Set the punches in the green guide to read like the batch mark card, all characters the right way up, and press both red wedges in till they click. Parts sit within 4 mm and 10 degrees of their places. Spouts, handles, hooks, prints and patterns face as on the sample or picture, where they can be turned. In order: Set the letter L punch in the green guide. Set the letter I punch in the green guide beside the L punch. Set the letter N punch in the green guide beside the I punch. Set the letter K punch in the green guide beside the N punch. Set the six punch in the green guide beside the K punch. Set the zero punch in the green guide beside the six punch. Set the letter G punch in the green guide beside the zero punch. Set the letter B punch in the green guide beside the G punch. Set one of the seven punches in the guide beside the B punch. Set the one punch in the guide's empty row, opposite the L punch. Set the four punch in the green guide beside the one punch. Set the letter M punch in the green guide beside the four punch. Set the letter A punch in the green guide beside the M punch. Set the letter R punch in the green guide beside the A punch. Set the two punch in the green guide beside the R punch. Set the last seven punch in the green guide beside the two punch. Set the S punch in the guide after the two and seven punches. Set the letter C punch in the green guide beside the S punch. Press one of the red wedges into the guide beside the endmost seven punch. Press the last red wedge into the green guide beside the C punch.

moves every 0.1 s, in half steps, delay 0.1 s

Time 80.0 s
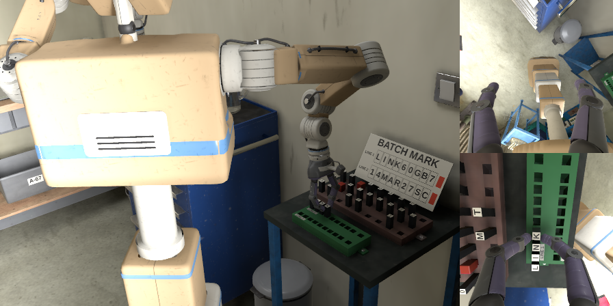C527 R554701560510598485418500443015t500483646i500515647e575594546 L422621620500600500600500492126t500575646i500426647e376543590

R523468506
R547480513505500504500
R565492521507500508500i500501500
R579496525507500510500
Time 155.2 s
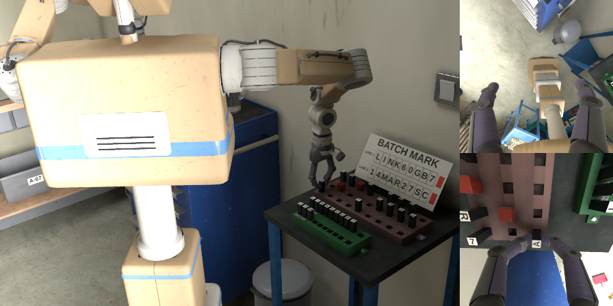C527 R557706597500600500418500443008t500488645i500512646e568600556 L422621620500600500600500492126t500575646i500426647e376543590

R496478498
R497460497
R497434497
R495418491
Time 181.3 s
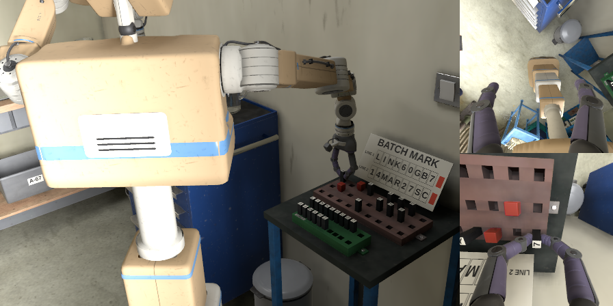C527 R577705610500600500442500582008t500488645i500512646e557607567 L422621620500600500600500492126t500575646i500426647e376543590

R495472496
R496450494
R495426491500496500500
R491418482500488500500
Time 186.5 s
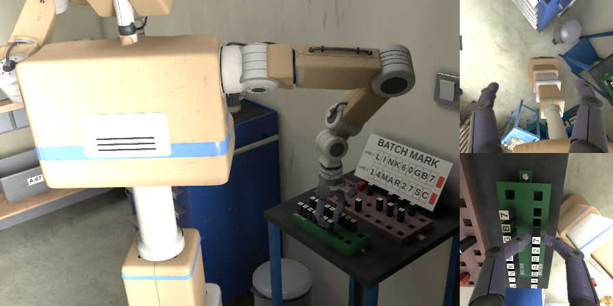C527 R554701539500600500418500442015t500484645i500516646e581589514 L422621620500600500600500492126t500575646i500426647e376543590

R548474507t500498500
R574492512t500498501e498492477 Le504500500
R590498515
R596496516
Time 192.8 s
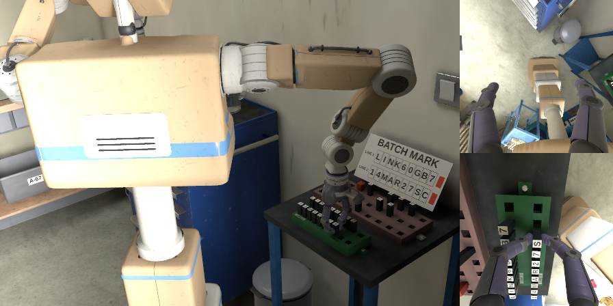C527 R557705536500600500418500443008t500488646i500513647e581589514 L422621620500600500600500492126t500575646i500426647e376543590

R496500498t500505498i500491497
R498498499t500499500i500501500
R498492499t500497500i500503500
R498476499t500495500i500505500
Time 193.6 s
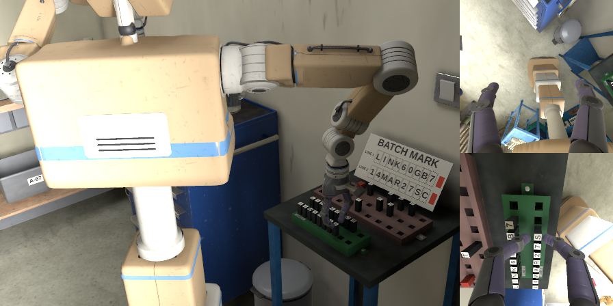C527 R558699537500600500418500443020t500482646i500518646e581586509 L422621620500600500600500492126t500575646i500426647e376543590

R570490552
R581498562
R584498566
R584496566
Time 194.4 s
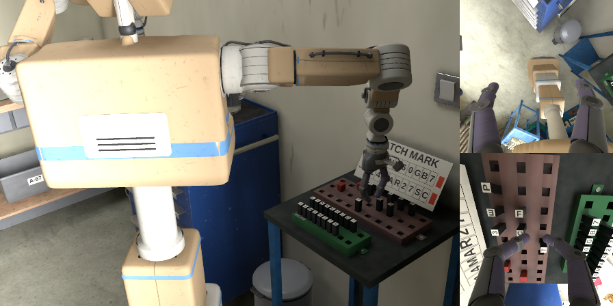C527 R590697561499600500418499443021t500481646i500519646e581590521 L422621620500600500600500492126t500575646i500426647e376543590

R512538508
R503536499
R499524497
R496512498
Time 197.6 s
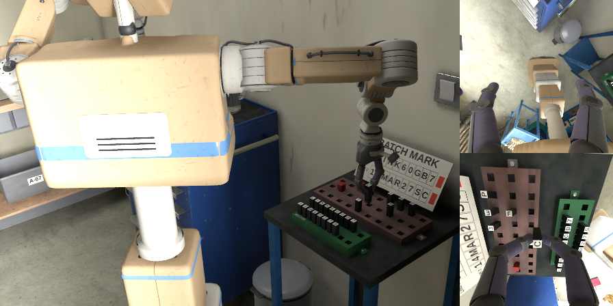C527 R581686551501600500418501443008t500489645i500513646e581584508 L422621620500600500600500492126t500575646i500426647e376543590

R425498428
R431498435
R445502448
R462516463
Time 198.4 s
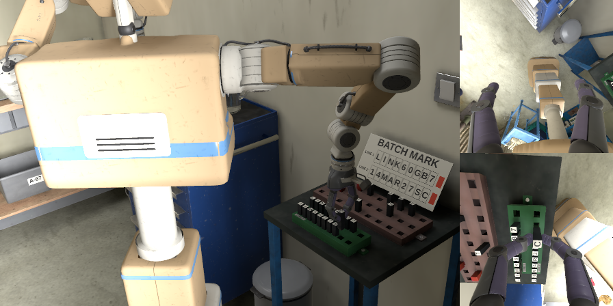C527 R560694531500600500418500443008t500489645i500513646e579582500 L422621620500600500600500492126t500575646i500426647e376543590

hold
hold
hold
hold
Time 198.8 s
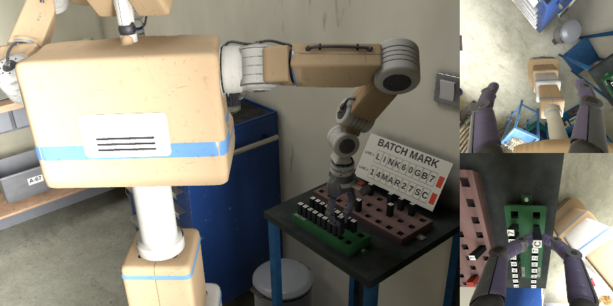C527 R559697531500600500418500443008t500489645i500513646e580583502 L422621620500600500600500492126t500575646i500426647e376543590

R500504500
R500514500
R498522499
R498526499
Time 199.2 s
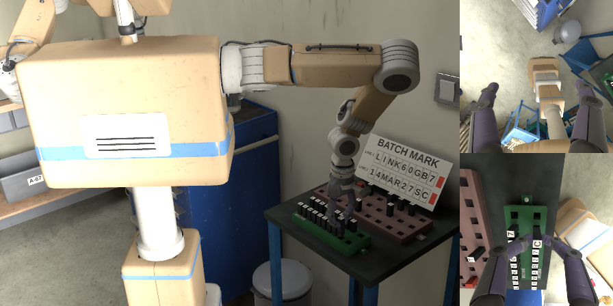C527 R560699531500600500418500443008t500489645i500513646e580584504 L422621620500600500600500492126t500575646i500426647e376543590

R498526499
R499522497
hold
R496500498
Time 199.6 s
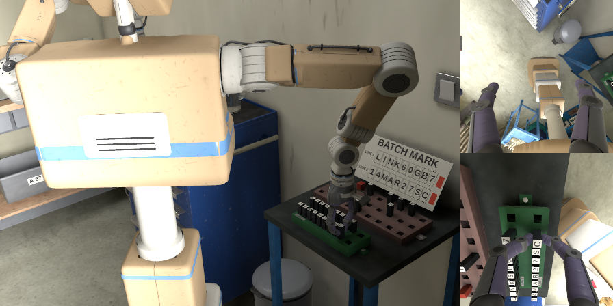C527 R560705532500600500418500443008t500489645i500513646e581587509 L422621620500600500600500492126t500575646i500426647e376543590

hold
hold
R499498497t500515493i500477489
R499500497t500505498i500492497
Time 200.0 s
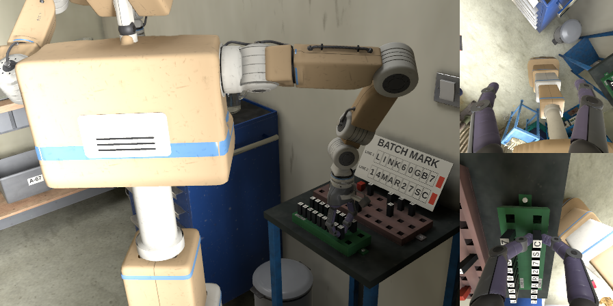C527 R560705532500600500418500443008t500489645i500513646e581587510 L422621620500600500600500492126t500575646i500426647e376543590

R498498499t500499500i500501500
R498492499t500497500i500503500
R496476498t500495500i500505500
R498462499t500491500i500507500
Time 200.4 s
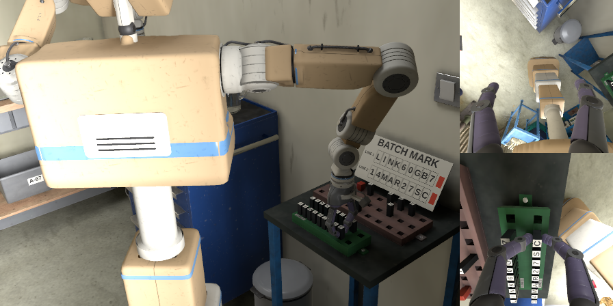C527 R560705532500600500418500443013t500486646i500516646e581587510 L422621620500600500600500492126t500575646i500426647e376543590

R500458509t500493500
R502462525i500503500
R509476553
R514490579
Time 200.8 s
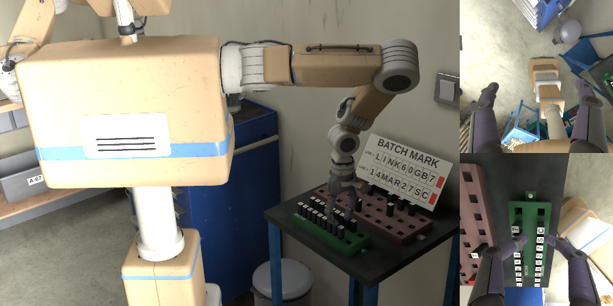C527 R561697536500600500418500443026t500478646i500521646e580584505 L422621620500600500600500492126t500575646i500426647e376543590

R516496593
R517498601
R516498598
R516496598
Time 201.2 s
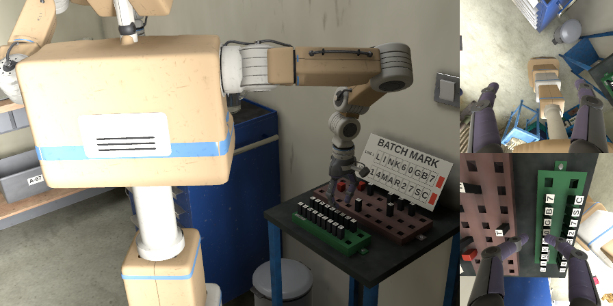C527 R565697557499600500418499443026t500478646i500521646e581589518 L422621620500600500600500492126t500575646i500426647e376543590

R516496598
R516496598
R516496598
R515496595
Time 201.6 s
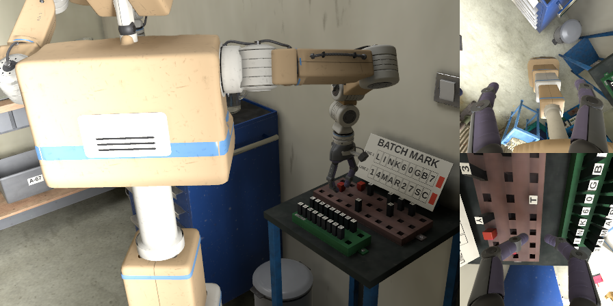C527 R569696579499600499418499443026t500478646i500521646e579593535 L422621620500600500600500492126t500575646i500426647e376543590

R513498577e471508572
R510504555
R504522529
R501540507
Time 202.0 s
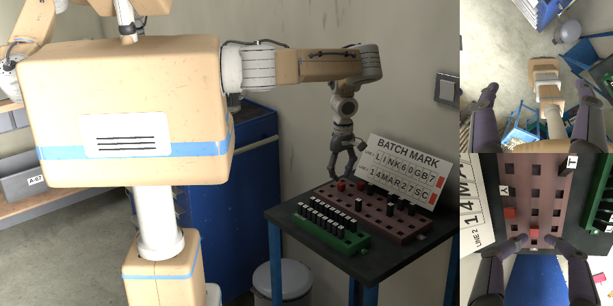C527 R572698595499600500418499443027t500478646i500521646e573595550 L422621620500600500600500492126t500575646i500426647e376543590

R498538499
R499526497
R497512497
hold
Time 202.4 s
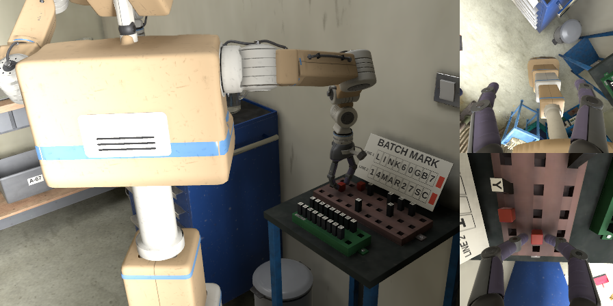C527 R573706596500600500418500443027t500478646i500521646e570600553 L422621620500600500600500492126t500575646i500426647e376543590

hold
hold
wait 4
Rt500504500i500496500
hold
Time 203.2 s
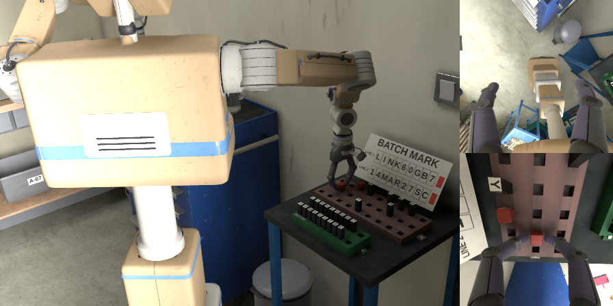C527 R572706595500600500418500443027t500478646i500521646e570601553 L422621620500600500600500492126t500575646i500426647e376543590

Rt500504500i500496500
Rt500504500i500496500
Rt500504500i500496500
Rt500501500i500499500
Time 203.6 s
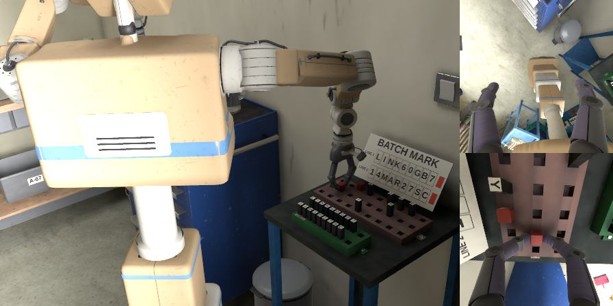C527 R572706595500600500418500443018t500483646i500517647e570601553 L422621620500600500600500492126t500575646i500426647e376543590

Rt500512495i500481492
Rt500524487i500464479
Rt500532481i500455468
hold
Ri500456469
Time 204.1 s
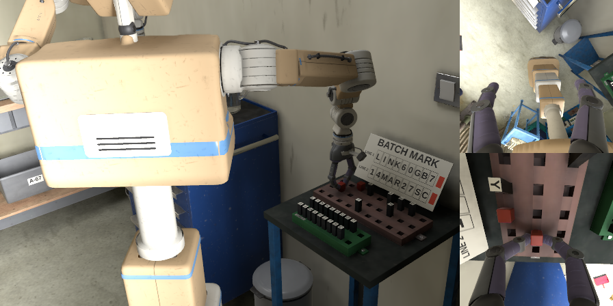C527 R572706595500600500418500443013t500485645i500515646e570601553 L422621620500600500600500492126t500575646i500426647e376543590

hold
R497486497
R497468497
R497446497
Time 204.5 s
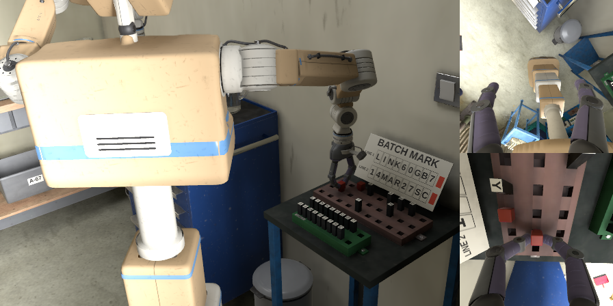C527 R572704595500600500418500443013t500486645i500515646e570600553 L422621620500600500600500492126t500575646i500426647e376543590

R497424497
R498422481
R499440455
R500462429500500500500
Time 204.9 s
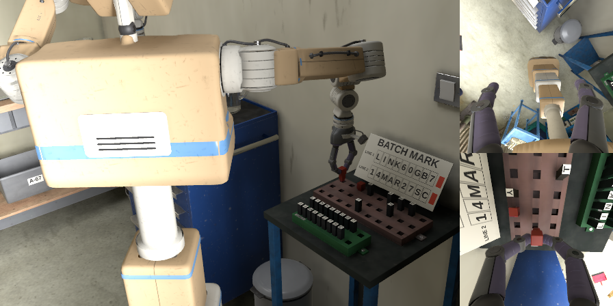C527 R572690593500600500418500443013t500486645i500515646e575593547 L422621620500600500600500492126t500575646i500426647e376543590

R499484407
R499496394
R500496390
R499496392
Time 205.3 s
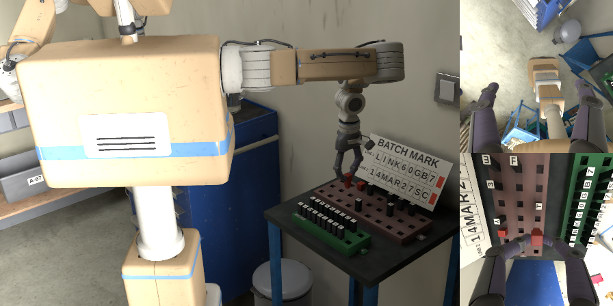C527 R573687572501600501418501443013t500486645i500515646e580589529 L422621620500600500600500492126t500575646i500426647e376543590

R499498392
R499498389
R499498392e487482408 Le506502501
R501498399
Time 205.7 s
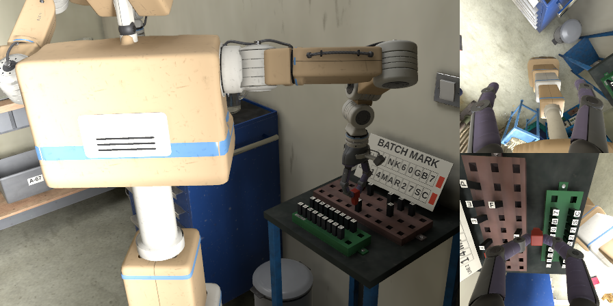C527 R573687548501600500418501443013t500486645i500515646e581584509 L422621620500600500600500492126t500575646i500426647e376543590

R499502420
R500516443
R499536469
R499542488
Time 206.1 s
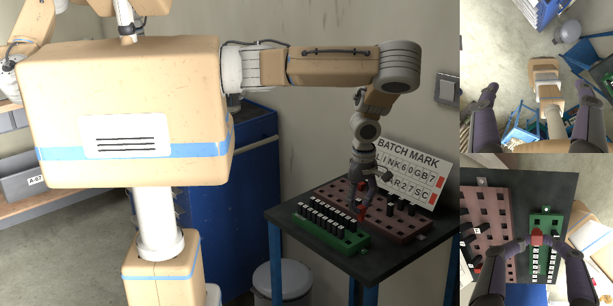C527 R573690533500600500418500443013t500486645i500515646e577581494 L422621620500600500600500492126t500575646i500426647e376543590

R497534497
R498518499
R498504499
R497498497
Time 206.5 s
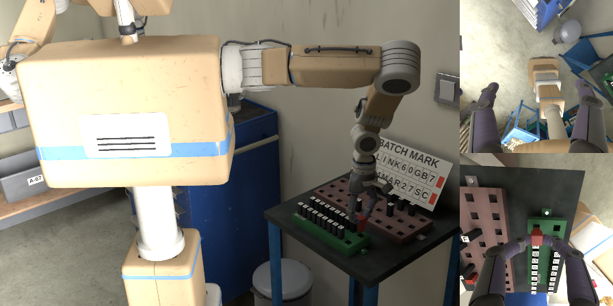C527 R574697533500600500418500443013t500486645i500515646e579583499 L422621620500600500600500492126t500575646i500426647e376543590

hold
hold
R497504501
R497514501
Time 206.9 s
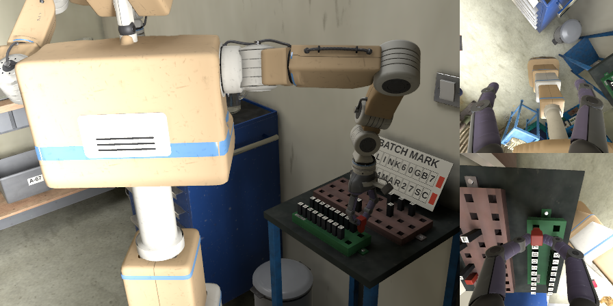C527 R573697532500600500418500443013t500486645i500515646e579583499 L422621620500600500600500492126t500575646i500426647e376543590

R498524499
R499530497
R497530497
R498522499
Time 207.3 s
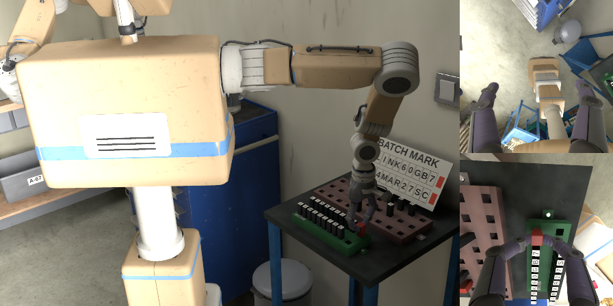C527 R574704533500600500418500443013t500486645i500515646e580585504 L422621620500600500600500492126t500575646i500426647e376543590

R498518499
R496516498
R497518497
R496522498
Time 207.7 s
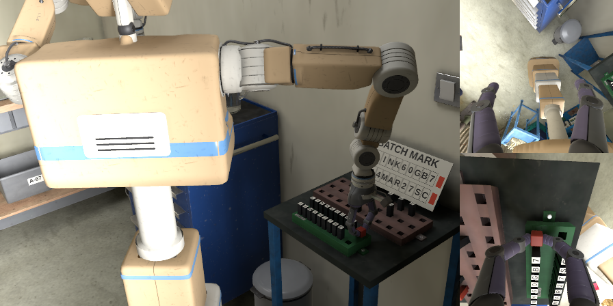C527 R574707533501600500418501443013t500485644i500515645e581587508 L421621620500600500600500492126t500575646i500426647e376543590

R496522498
Ri500457472
hold
hold
R496508498
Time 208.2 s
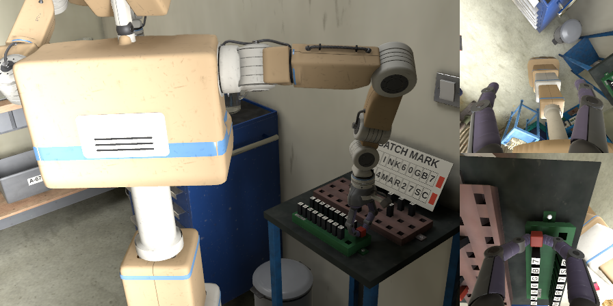C527 R574707533501600500418501443012t500486643i500515644e581587508 L421621620500600500600500492126t500575646i500426647e377543590

R496496498
R496492498
R496492498
R496492498
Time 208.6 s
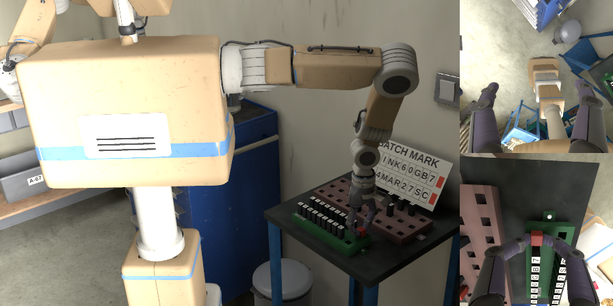C527 R574707533500600500418500443013t500485644i500515645e580587507 L422621620500600500600500492126t500575646i500426647e377543590

R496492498
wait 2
R496494498t500524488i500465480
R496496498t500509497i500487495
R496494498t500499500i500501500e505496509
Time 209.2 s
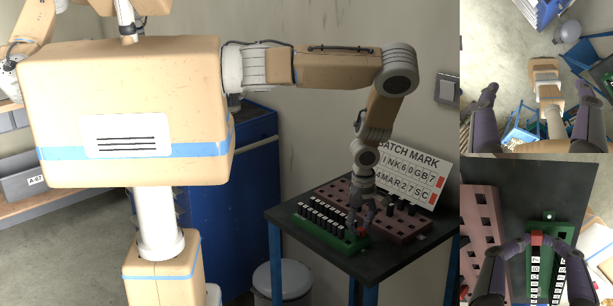C527 R574706533500600500418500443013t500485645i500515645e580586507 L422621620500600500600500492126t500575646i500426647e376543590

R498490499t500497500i500503500
R498476499
R497462501
R499456506
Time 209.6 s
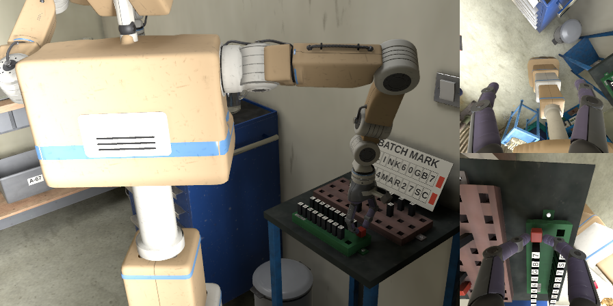C527 R573703533500600500418500443019t500482645i500518645e580585506 L422621620500600500600500492126t500575646i500426647e376543590

R504456520t500498500i500502500
R509472546t500497501i500503501
R515488573i500503501
R518498590t500498501
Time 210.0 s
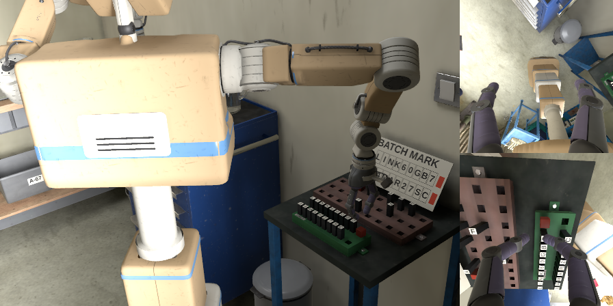C527 R575696540500600500418500443023t500480645i500519646e580583504 L422621620500600500600500492126t500575646i500426647e376543590

R521498598i500502501
R520496600
R519496597t500499500
R519496597
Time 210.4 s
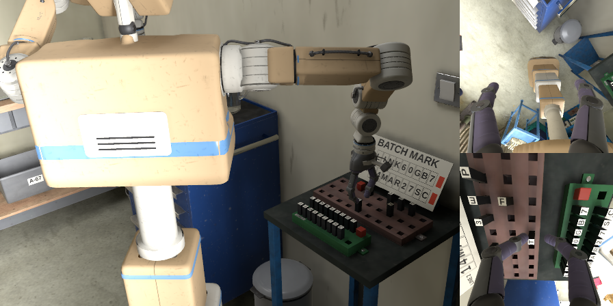C527 R580696562500600500418500443026t500478646i500521647e581588519 L422621620500600500600500492126t500575646i500426647e376543590

R520496600
R521496598
R519498593
R515500573
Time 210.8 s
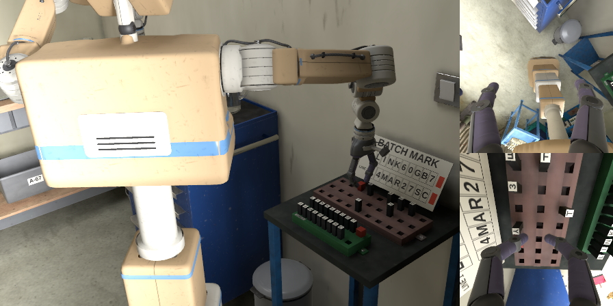C527 R585696584499600500418499443027t500478646i500522647e578594538 L422621620500600500600500492126t500575646i500426647e376543590

R511504552
R507522528
R500540509
R498538499
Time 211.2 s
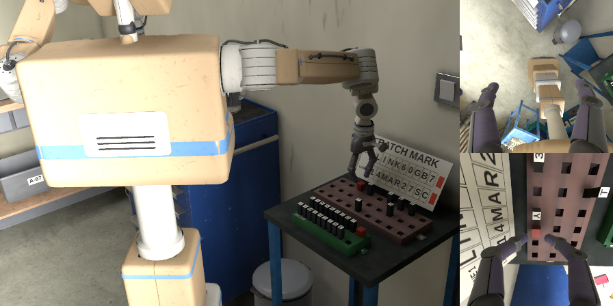C527 R588701594500600500418500443027t500478646i500522647e572598551 L422621620500600500600500492126t500575646i500426647e376543590

R499524497
R497510497
hold
hold
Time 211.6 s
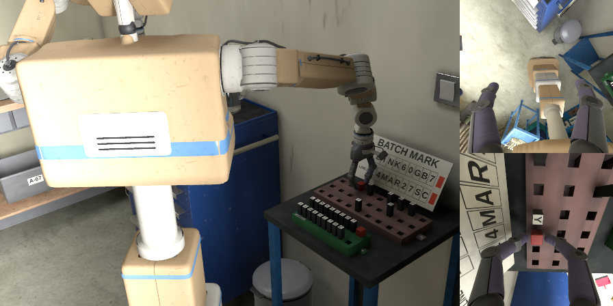C527 R588706595500600500418500443027t500478646i500522647e569603554 L422621620500600500600500492126t500575646i500426647e376543590

hold
Rt500504500i500495500
hold
Rt500504500i500494500
Rt500504500i500494500
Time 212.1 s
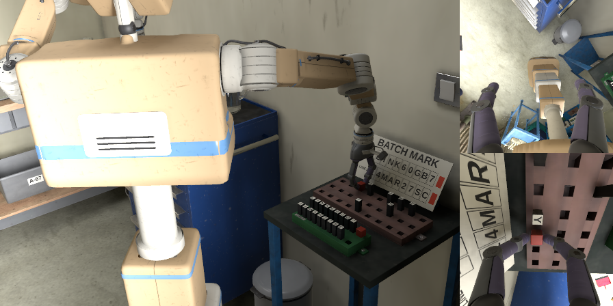C527 R588706595500600500418500443020t500481646i500518647e569603554 L422621620500600500600500492126t500575646i500426647e376543590

Rt500504500i500494500
Rt500505498i500491496
Rt500518492i500473486
Rt500529483i500458471
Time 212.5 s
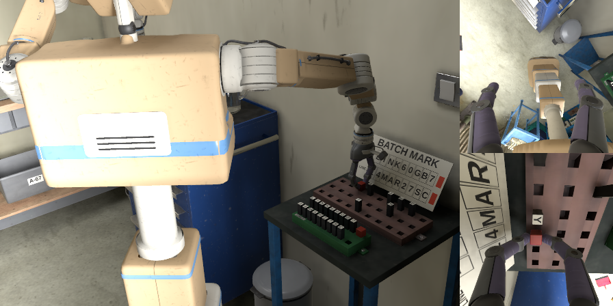C527 R588706595500600500418500443016t500483646i500515647e569603554 L422621620500600500600500492126t500575646i500426647e376543590

Rt500532481i500456468
Rt500532481i500456468
R496486498
R496470498t500531482i500455468
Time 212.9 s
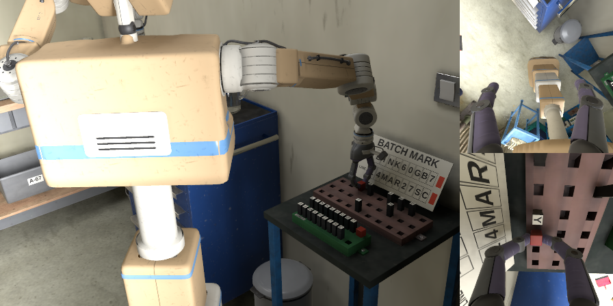C527 R588706595500600500418500443013t500485645i500514646e569603554 L422621620500600500600500492126t500575646i500426647e376543590

R497446497
R498422495
R491420481
R483440457
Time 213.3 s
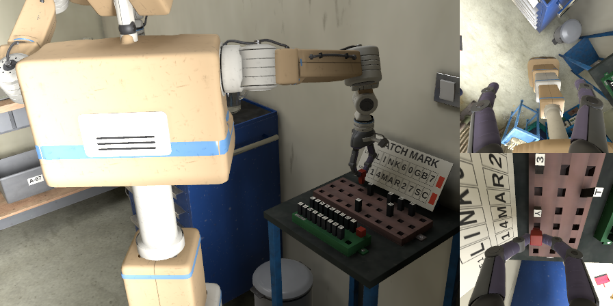C527 R588693594500600501418501443013t500485645i500514646e573596550 L422621620500600500600500492126t500575646i500426647e376543590

R476462434
R470482413
R464494402
R462498396
